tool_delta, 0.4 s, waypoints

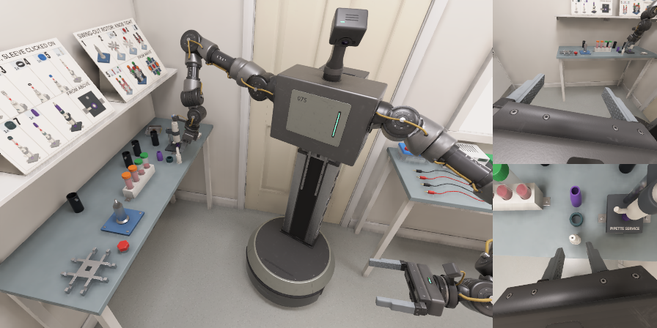R -295 732 1071, -43 91 -2, -4 0 100, 41. L 351 598 320, -95 20 26, 30 20 93, 110. Base. Camera 828, 3 61 79, 100 -4 0

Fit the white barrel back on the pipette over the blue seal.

R503501551 L500500501 B500500500
